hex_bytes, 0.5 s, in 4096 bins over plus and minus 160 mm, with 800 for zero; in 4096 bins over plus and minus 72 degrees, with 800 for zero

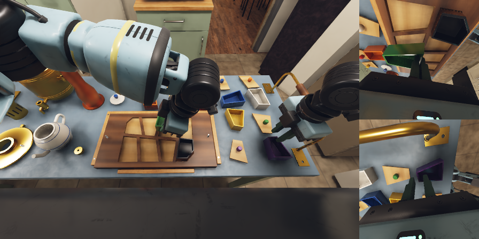R 314 397 188, -1 100 -1, 10 -1 -100, 22. L -46 375 201, -41 91 5, -9 1 -100, 3. Base. Head 0 58. Camera 1199, 0 85 52, 100 0 0

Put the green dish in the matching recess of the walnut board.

8057D9873800800800CD184F8118D3800800800FEF800800800800800
